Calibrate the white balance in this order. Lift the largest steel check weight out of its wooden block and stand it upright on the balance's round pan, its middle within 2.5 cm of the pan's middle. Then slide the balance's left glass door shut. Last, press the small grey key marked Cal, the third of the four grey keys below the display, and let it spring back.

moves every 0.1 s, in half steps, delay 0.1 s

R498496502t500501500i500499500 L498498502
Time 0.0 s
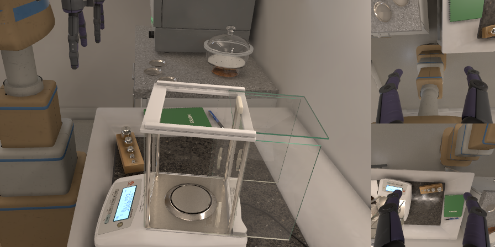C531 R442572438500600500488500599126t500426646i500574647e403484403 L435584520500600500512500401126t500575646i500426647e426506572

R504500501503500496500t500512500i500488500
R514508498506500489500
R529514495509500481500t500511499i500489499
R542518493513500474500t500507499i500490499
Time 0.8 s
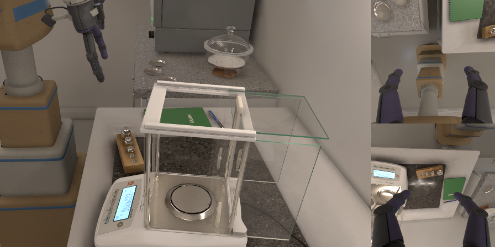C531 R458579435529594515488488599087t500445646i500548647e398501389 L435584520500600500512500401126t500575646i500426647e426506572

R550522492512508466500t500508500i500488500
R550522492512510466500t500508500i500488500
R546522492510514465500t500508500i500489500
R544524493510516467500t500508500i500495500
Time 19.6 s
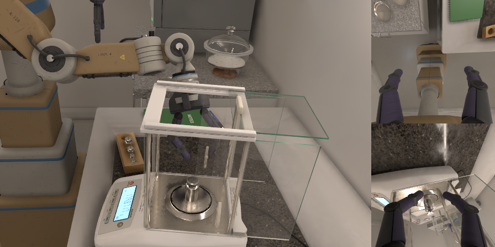C531 R510616405523585453595470492040t500472645i500528646e427578426 L435584520500600500512500401126t500575646i500426647e426506572

R432498505500500502500
R443498502i500498500
R453498502
R465498504
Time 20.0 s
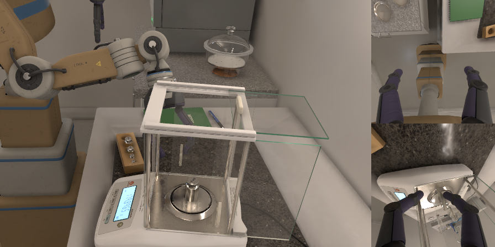C531 R498616405523585453595470493040t500472645i500529647e419584422 L435584520500600500512500401126t500575646i500426647e426506572

R475498502i500498500
R486496502i500498500
hold
Ri500498500
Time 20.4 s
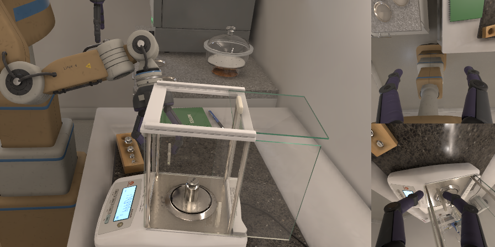C531 R493616406523585453595470493039t500472645i500528647e415586421 L435584520500600500512500401126t500575646i500426647e426506572

hold
hold
hold
R500498502
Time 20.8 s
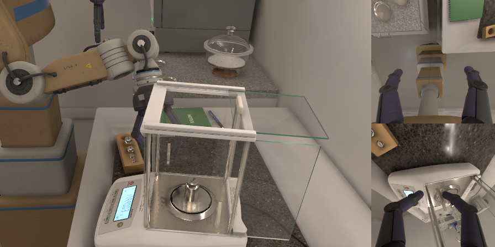C531 R493616406522585453595471492039t500472645i500527647e416586421 L435584520500600500512500401126t500575646i500426647e426506572

Ri500499499
hold
Ri500501500
hold
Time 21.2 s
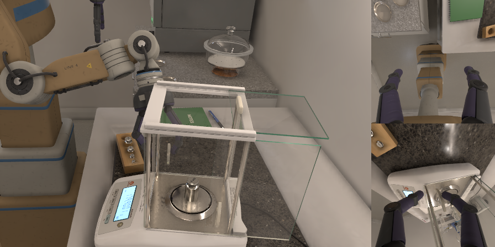C531 R493616406522585453595471492038t500472645i500526646e416586421 L435584520500600500512500401126t500575646i500426647e426506572

hold
hold
R496496501500500498500
hold
